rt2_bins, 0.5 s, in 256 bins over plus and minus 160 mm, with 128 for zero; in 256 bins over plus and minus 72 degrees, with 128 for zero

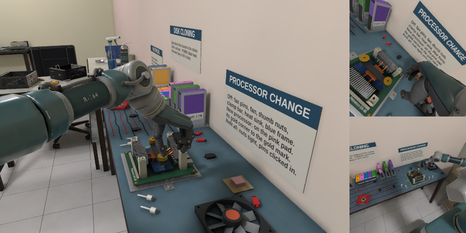R 572 -246 106, 0 0 -100, 99 15 0, 35, tips 15 22 124, 24 72 125, 6 71 126, -10 40 66, -22 39 60. Base. Camera 371 -772 429, 34 86 -38, 93 -37 -1

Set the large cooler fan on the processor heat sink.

0 155 48 111 127 128 136 162 128 128 128 128 128 128 128 128 128 128 128 128 128 128 128 128 128 128
